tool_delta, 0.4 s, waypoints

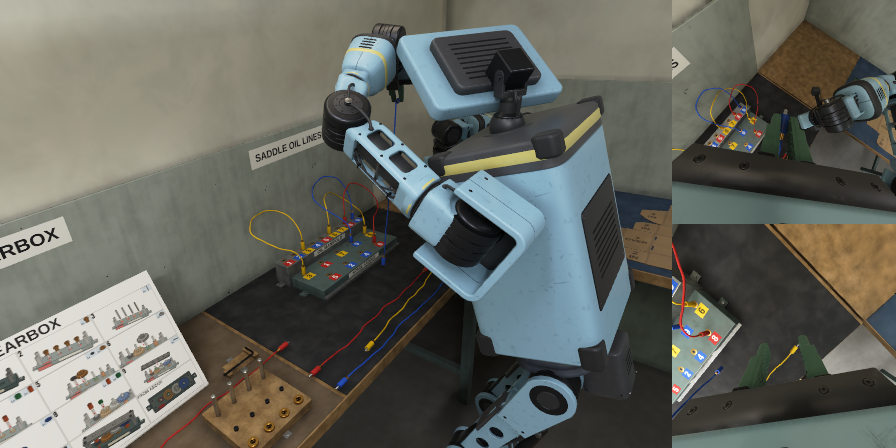R 298 557 1345, -5 98 17, 96 1 27, 40. L 159 234 1280, 17 77 61, 96 0 -28, 11. Base. Camera 760, -3 44 90, 100 8 0

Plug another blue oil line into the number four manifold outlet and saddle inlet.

R500500500 L500500500500500500489 B500500500
